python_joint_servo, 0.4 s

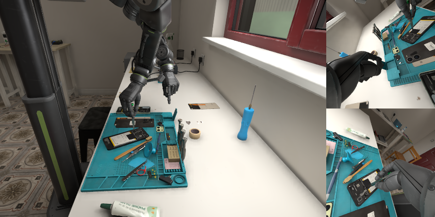R joints 63 36 -132 99 -105 72 37, 246 -259 848, 1 -2 -100, -78 -63 0, 1, tips 11 32 105, 20 47 106, 5 46 105, -8 34 52, -18 34 47. L joints 58 -2 -120 53 114 -18 -45, 421 -119 842, -6 0 -100, -13 99 1, 0, tips 28 -65 79, 24 -89 104, 5 -33 54, -8 -32 49, -18 -31 46. Torso joints 924. Base. Camera 189 -866 1180, 25 86 -45, 96 -26 2
right.servo_j([1.106, 0.622, -2.298, 1.731, -1.826, 1.251, 0.642])
right.gripper.move(0.001)
right.move_thumb(0.011, 0.032, 0.105)
right.move_index(0.020, 0.047, 0.106)
right.move_middle(0.005, 0.046, 0.105)
right.move_ring(-0.008, 0.034, 0.052)
right.move_little(-0.018, 0.034, 0.047)
left.servo_j([1.021, -0.041, -2.099, 0.926, 1.982, -0.317, -0.778])
left.gripper.move(0.000)
left.move_thumb(0.028, -0.065, 0.079)
left.move_index(0.024, -0.089, 0.104)
left.move_middle(0.005, -0.033, 0.054)
left.move_ring(-0.008, -0.032, 0.049)
left.move_little(-0.018, -0.031, 0.046)
torso.move(0.924)
base.move(0.000, 0.000, 0.000)

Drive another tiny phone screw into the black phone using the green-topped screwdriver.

right.servo_j([1.098, 0.618, -2.298, 1.716, -1.827, 1.245, 0.636])
right.gripper.move(0.000)
right.move_thumb(0.012, 0.036, 0.103)
right.move_index(0.020, 0.044, 0.105)
right.move_middle(0.005, 0.044, 0.104)
left.move_index(0.024, -0.092, 0.102)
